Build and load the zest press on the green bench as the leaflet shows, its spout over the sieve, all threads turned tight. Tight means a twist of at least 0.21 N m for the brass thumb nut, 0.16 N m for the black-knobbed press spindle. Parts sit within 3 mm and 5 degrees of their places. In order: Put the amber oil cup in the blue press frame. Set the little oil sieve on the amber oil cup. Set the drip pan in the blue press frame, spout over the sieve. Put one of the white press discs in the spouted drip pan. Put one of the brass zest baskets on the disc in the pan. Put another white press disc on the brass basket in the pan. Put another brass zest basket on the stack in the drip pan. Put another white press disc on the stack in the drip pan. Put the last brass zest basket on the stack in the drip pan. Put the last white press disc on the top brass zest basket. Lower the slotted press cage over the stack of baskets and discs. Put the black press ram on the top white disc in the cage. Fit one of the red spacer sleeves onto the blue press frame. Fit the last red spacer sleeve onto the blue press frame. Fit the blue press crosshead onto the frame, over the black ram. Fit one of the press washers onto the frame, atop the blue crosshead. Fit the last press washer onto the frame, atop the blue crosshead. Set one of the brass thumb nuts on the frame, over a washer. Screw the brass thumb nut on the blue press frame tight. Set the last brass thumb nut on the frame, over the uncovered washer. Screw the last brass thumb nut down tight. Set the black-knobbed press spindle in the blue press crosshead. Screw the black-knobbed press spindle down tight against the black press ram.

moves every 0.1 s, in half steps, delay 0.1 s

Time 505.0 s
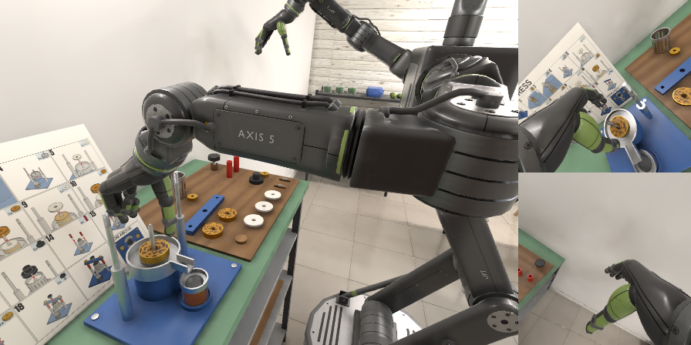C524 R509503520501600500407501537096t515488623i521606624m504606625r487607622l472604602e596487541 L454564344501600500589499455075t515497624i524407625m506407625r490459566l479461560e544522305

L530454576500510500500i500502500
L534490592500514500500
L536516596500516500500e484508511
L539530595500516500500e483508513
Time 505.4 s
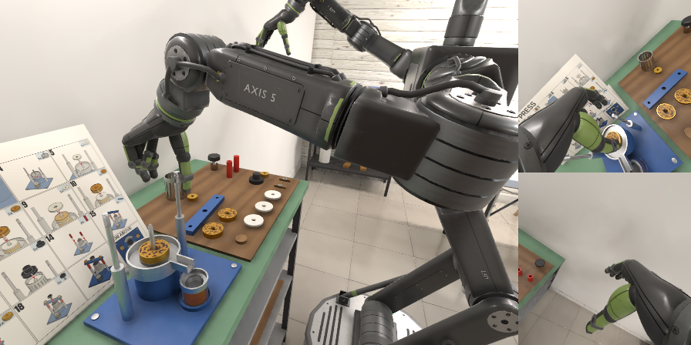C524 R510503520500600500407500537096t515488623i521606624m504606625r487607622l472604602e596487541 L459556358501600500586500449072t515497624i524410625m507409625r490459567l479461560e542522307

L544536591500514500500
L553538587500514500500
L561538582500514500500
L564536580502514501500
